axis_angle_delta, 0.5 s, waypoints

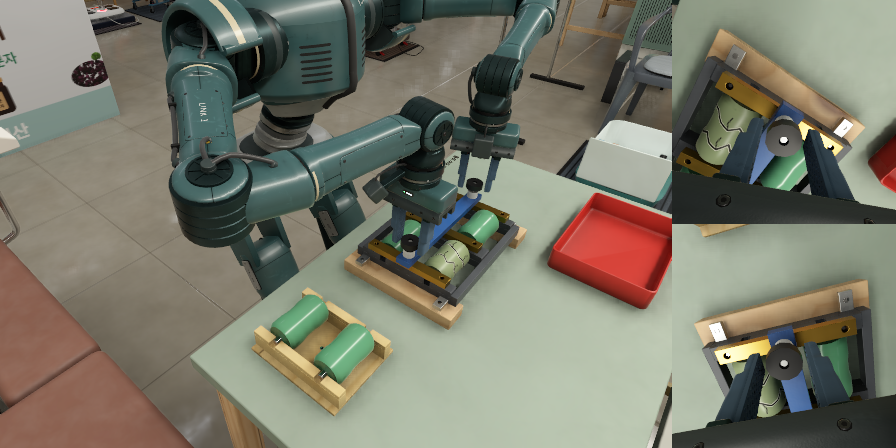R 385 -121 107, 0 0 -100, -100 1 0, 39. L 382 103 107, 0 0 -100, 93 36 0, 39. Base. Camera 672 -632 600, -52 59 -62, 75 66 -1

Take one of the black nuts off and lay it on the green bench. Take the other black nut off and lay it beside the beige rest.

right position: 0.0 0.0 0.1; rotation: 0.00 0.00 1.00 25.2; gripper: 2.4
left position: 0.0 0.0 0.0; rotation: 0.00 0.00 1.00 25.4; gripper: 2.4
base: -0.1 0.0 0.0
